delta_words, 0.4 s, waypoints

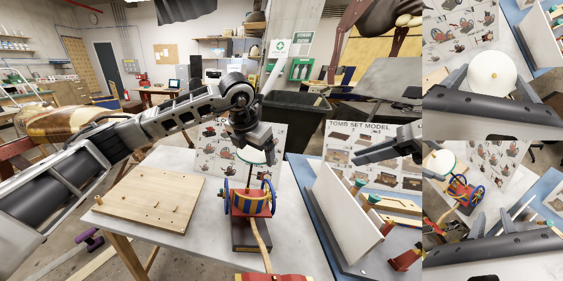R 369 205 283, -41 79 46, 75 0 66, 32. L 126 235 347, 37 88 28, 62 -1 -79, 100. Base. Camera 490, 0 49 87, 100 0 0

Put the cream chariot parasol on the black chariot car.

L down 10 close 10 B500500500
